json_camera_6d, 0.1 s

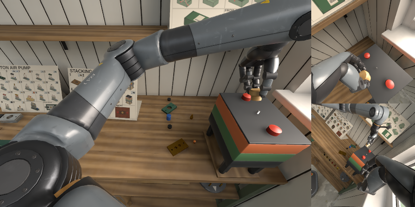R 397 153 91, 0 74 67, -17 -66 73, 24, tips 16 26 124, 25 67 124, 6 67 125, -13 40 66. L 304 -40 379, 15 94 30, -14 32 -94, 27, tips 17 -23 123, 25 -66 124, 6 -68 125, -13 -42 57. Base. Head 30 42. Camera 613, 0 -74 -67
{"right": {"position": [0.397, 0.153, 0.091], "rotation": [-0.985, 0.115, -0.126, -0.171, -0.663, 0.729], "gripper": 0.024, "thumb": [0.016, 0.026, 0.124], "index": [0.025, 0.067, 0.124], "middle": [0.006, 0.067, 0.125], "ring": [-0.013, 0.040, 0.066]}, "left": {"position": [0.304, -0.040, 0.379], "rotation": [0.978, -0.097, -0.184, -0.145, 0.318, -0.937], "gripper": 0.027, "thumb": [0.017, -0.023, 0.123], "index": [0.025, -0.066, 0.124], "middle": [0.006, -0.068, 0.125], "ring": [-0.013, -0.042, 0.057]}, "base": [0.000, 0.000, 0.000], "head": [0.522, 0.733]}

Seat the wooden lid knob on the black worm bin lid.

{"right": {"position": [0.397, 0.153, 0.090], "rotation": [-0.985, 0.114, -0.127, -0.171, -0.664, 0.728], "gripper": 0.024, "thumb": [0.017, 0.026, 0.124], "index": [0.025, 0.068, 0.124], "middle": [0.006, 0.066, 0.125], "ring": [-0.013, 0.040, 0.066]}, "left": {"position": [0.346, -0.031, 0.387], "rotation": [0.997, -0.007, -0.073, -0.058, 0.537, -0.841], "gripper": 0.012, "thumb": [0.020, -0.053, 0.113], "index": [0.024, -0.051, 0.120], "middle": [0.006, -0.051, 0.118], "ring": [-0.013, -0.041, 0.058]}, "base": [0.000, 0.000, 0.000], "head": [0.522, 0.733]}
